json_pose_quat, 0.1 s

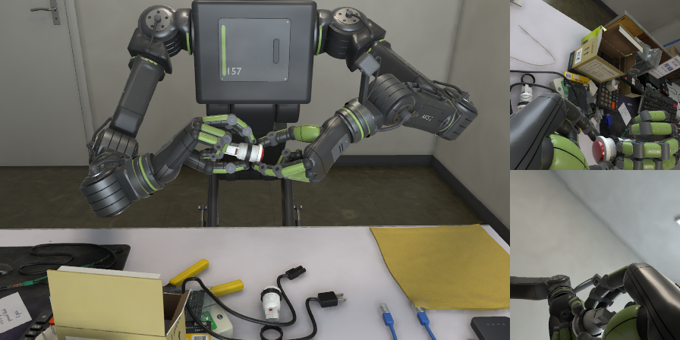R 497 -26 233, 0 97 -22, -15 22 96, 26, tips 16 26 124, 24 66 125, 6 68 125, -10 40 63, -21 39 57. L 499 2 228, -28 -94 -17, -83 15 54, 14, tips 17 -27 124, 16 -68 125, 7 -45 63, -10 -43 56, -22 -42 51. Camera 1144 -31 499, -91 3 -42, 3 100 1
{"right": {"position": [0.497, -0.026, 0.233], "rotation": [0.047, -0.057, 0.780, 0.622], "gripper": 0.026, "thumb": [0.016, 0.026, 0.124], "index": [0.024, 0.066, 0.125], "middle": [0.006, 0.068, 0.125], "ring": [-0.010, 0.040, 0.063], "little": [-0.021, 0.039, 0.057]}, "left": {"position": [0.499, 0.002, 0.228], "rotation": [0.603, 0.614, -0.458, 0.223], "gripper": 0.014, "thumb": [0.017, -0.027, 0.124], "index": [0.016, -0.068, 0.125], "middle": [0.007, -0.045, 0.063], "ring": [-0.010, -0.043, 0.056], "little": [-0.022, -0.042, 0.051]}}

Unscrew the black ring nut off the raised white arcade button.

{"right": {"position": [0.498, -0.027, 0.234], "rotation": [0.188, -0.235, 0.747, 0.593], "gripper": 0.011, "thumb": [0.017, 0.044, 0.119], "index": [0.023, 0.058, 0.123], "middle": [0.006, 0.057, 0.121], "ring": [-0.010, 0.040, 0.061], "little": [-0.020, 0.040, 0.054]}, "left": {"position": [0.499, 0.002, 0.229], "rotation": [0.700, 0.626, -0.342, 0.046], "gripper": 0.000, "thumb": [0.019, -0.052, 0.116], "index": [0.019, -0.045, 0.117], "middle": [0.007, -0.044, 0.064], "little": [-0.021, -0.042, 0.051]}}
